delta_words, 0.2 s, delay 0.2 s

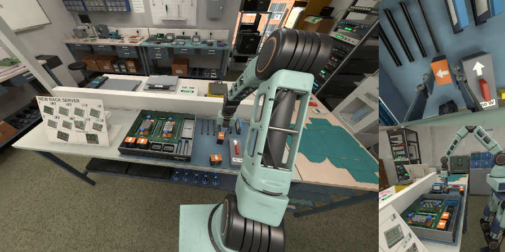R 203 630 506, 0 100 0, 98 0 -20, 37. Base. Head -1 47. Camera 697, 0 73 68, 100 0 0

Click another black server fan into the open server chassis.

R left 1 up 15 tipaway 0 close 11
